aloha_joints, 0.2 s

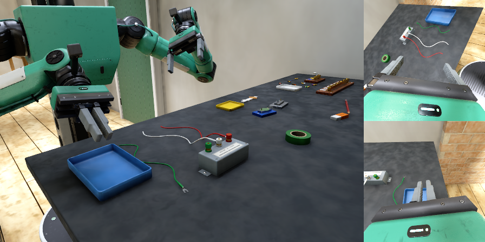R joints 57 36 -60 114 -165 81 52, 690 -148 117, 87 1 -50, 10 -98 16, 11. L joints 29 54 -6 141 -106 84 -17, 472 232 192, 56 -49 -66, -82 -40 -40, 110. Torso joints 579. Camera 1136 -294 301, -75 57 -35, 62 79 -4
[0.502, 0.947, -0.112, 2.457, -1.857, 1.467, -0.296, 1.00, 0.993, 0.627, -1.044, 1.994, -2.884, 1.406, 0.906, 0.10, 0.579]

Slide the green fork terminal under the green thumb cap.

[0.505, 0.947, -0.112, 2.456, -1.855, 1.468, -0.295, 1.00, 1.181, 0.547, -1.283, 1.848, -2.867, 1.402, 1.170, 0.10, 0.578]
